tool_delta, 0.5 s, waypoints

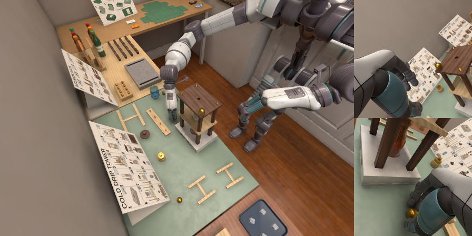R -54 841 626, 0 100 0, -7 0 -100, 26, tips 22 33 153, 34 80 155, 9 79 155. L 238 467 320, -34 94 -1, 94 34 1, 36, tips 21 -30 153, 34 -86 155, 9 -86 154. Base. Camera 861, -3 82 58, 100 4 0

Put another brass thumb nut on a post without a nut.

R500500501500500500478t500507499i500492500m500495500 L500500500500500500501t500500500i499499500 B500500500
